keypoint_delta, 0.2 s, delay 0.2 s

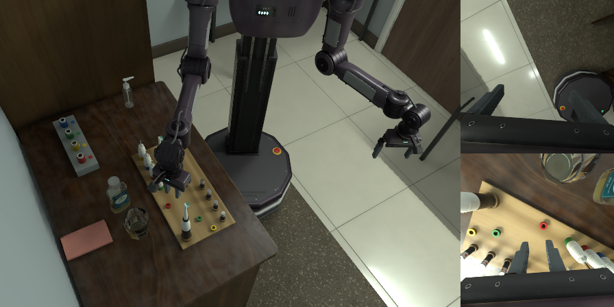R -106 1154 685, -1 100 0, -89 -1 45, 28. L 661 1150 869, 0 100 0, -100 0 -4, 110. Base. Camera 1256, 6 80 59, 100 -7 0

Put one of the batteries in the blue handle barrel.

R604497490504500505499501496 L500500500500500500500500500 B500500500
